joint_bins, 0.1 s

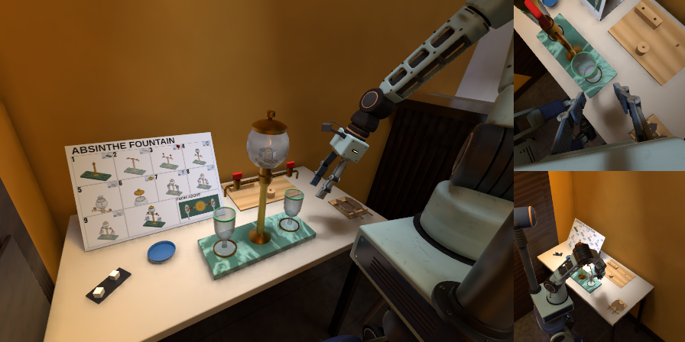R joints 57 31 57 137 -10 20 -72, 376 69 171, 10 37 -92, 97 -25 0, 65. Torso joints 391. Base. Camera -164 459 535, 84 -28 -46, -29 -96 6

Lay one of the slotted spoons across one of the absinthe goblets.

117 123 108 128 126 123 142 114 128 128 128 128
